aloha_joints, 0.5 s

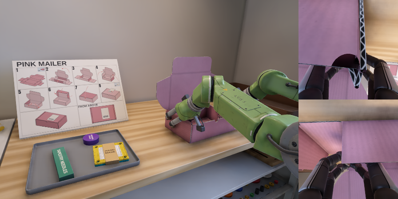R joints -15 -33 56 80 10 -69 -57, 558 -109 53, 70 4 -71, -5 100 1, 0, tips 18 -4 146, 18 9 145, -18 8 147, -18 -2 143. L joints -11 -31 59 71 11 -63 -59, 586 117 49, 72 -6 -70, 2 100 -7, 24, tips 18 21 145, 18 -19 146, -18 -14 144, -18 20 145. Torso joints 677. Base. Camera 15 547 353, 84 -45 -29, -46 -89 3
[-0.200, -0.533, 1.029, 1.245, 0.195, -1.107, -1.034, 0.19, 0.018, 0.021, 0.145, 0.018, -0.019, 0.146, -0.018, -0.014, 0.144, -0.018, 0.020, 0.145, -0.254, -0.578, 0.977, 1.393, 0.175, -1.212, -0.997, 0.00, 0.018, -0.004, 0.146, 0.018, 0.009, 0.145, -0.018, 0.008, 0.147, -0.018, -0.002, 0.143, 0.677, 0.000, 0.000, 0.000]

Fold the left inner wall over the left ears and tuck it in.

[-0.228, -0.532, 0.997, 1.254, 0.068, -1.045, -0.976, 0.03, 0.018, 0.009, 0.141, 0.018, 0.001, 0.138, -0.018, -0.001, 0.139, -0.018, 0.003, 0.139, -0.260, -0.580, 0.962, 1.394, 0.146, -1.182, -0.989, 0.00, 0.019, 0.009, 0.139, 0.018, -0.011, 0.135, -0.018, -0.016, 0.134, -0.018, 0.014, 0.135, 0.677, 0.000, 0.000, 0.000]
